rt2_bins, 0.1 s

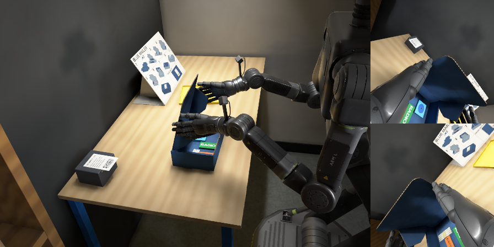R 487 -62 1017, 46 87 -16, 83 -48 -27, 31, tips 55 104 74, 28 144 96, 5 155 100, -16 147 95, -41 122 84. L 485 49 1017, 46 -87 -16, -83 -49 27, 30, tips 55 -104 74, 27 -144 96, 5 -153 102, -17 -147 95, -41 -122 85. Base. Camera 186 975 1649, 29 -77 -57, -95 -30 -9

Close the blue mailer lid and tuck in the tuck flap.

0 121 128 122 128 126 128 181 128 128 128 128 127 129 128 128 128 128 128 128 128 129 128 121 128 122 128 127 128 180 128 128 128 128 128 128 128 128 128 128 129 129 128 128 128 128 128 128
